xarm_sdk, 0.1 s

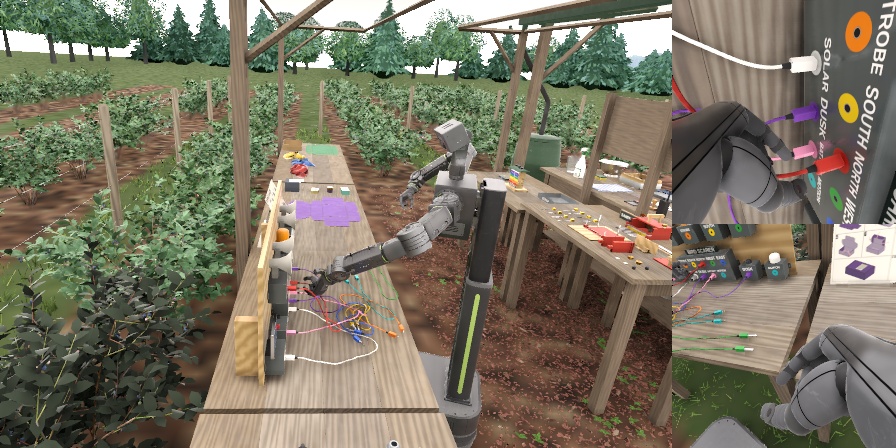R 271 -373 1022, -37 66 -66, 93 33 -18, 11, tips 12 22 105, 13 56 105, 5 37 62, -8 33 56, -17 33 50. L 560 438 915, 86 -48 -15, 6 -20 98, 11, tips 13 -22 104, 13 -57 105, 6 -36 63, -8 -34 58, -18 -33 50. Base. Camera 78 1874 1739, 24 -91 -35, -96 -27 5
right.set_servo_cartesian([271.1, -372.9, 1021.6, -164.7, -47.1, 98.6])
right.set_gripper_position(120)
right.move_thumb(12.5, 22.5, 104.6)
right.move_index(12.8, 56.4, 105.2)
right.move_middle(4.9, 36.6, 62.1)
right.move_ring(-8.4, 33.4, 55.9)
right.move_little(-17.5, 32.6, 50.1)
left.set_servo_cartesian([560.3, 437.9, 914.5, 98.8, -8.2, 59.5])
left.set_gripper_position(119)
left.move_thumb(12.8, -22.4, 104.1)
left.move_index(12.7, -56.7, 105.1)
left.move_middle(5.7, -36.0, 62.7)
left.move_ring(-8.2, -33.5, 58.3)
left.move_little(-17.6, -32.6, 50.4)
base.move(0.0, 0.0, 0.0)

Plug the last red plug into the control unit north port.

right.set_servo_cartesian([270.7, -372.6, 1021.8, -164.7, -47.1, 98.6])
right.set_gripper_position(122)
right.move_thumb(12.6, 22.0, 104.5)
right.move_index(13.0, 56.8, 105.2)
right.move_middle(5.2, 36.4, 62.1)
right.move_ring(-8.4, 33.4, 55.7)
right.move_little(-18.0, 32.6, 50.1)
left.set_servo_cartesian([500.0, 421.4, 917.7, 103.9, -14.1, 49.3])
left.set_gripper_position(116)
left.move_thumb(12.7, -22.3, 104.1)
left.move_index(12.4, -56.7, 105.0)
left.move_middle(5.7, -36.1, 62.9)
left.move_ring(-8.2, -33.6, 58.5)
left.move_little(-17.8, -32.8, 50.2)
